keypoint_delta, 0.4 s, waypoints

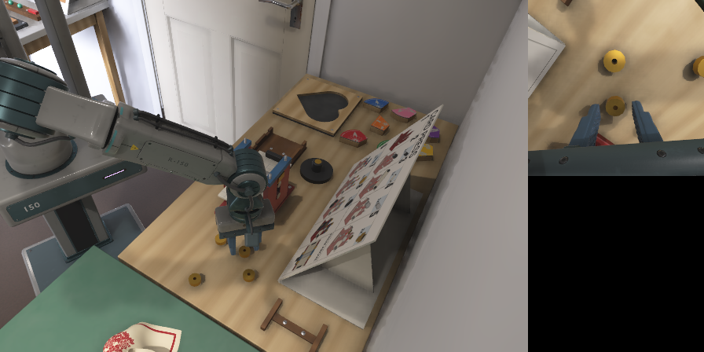R -18 722 493, -1 100 0, -97 -1 -25, 40. Base. Camera 753, 2 71 70, 100 -3 0

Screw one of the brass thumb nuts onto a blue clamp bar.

R500517501500500500501500498 B500500500
